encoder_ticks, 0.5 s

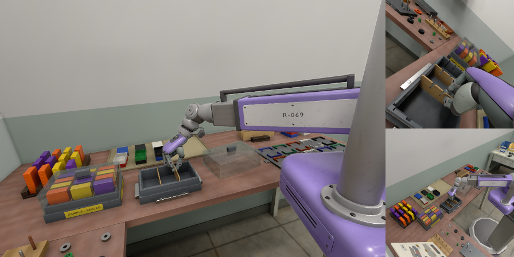R joints -50 82 69 34 -66 -68, 345 515 64, -1 -2 -100, -32 95 -2, 0, tips 15 40 121, 23 54 121, 6 53 122, -8 29 64, -17 31 56. Torso joints 697. Base. Camera -283 418 441, 95 2 -33, 1 -100 -5
1477,2976,69,2435,1298,1274,0,15,40,121,23,54,121,6,53,122,-8,29,64,-17,31,56,697,0,0,2048

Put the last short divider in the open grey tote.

1476,2960,71,2439,1312,1263,0,15,39,121,23,55,121,6,54,122,-8,29,64,-16,31,58,697,0,0,2048
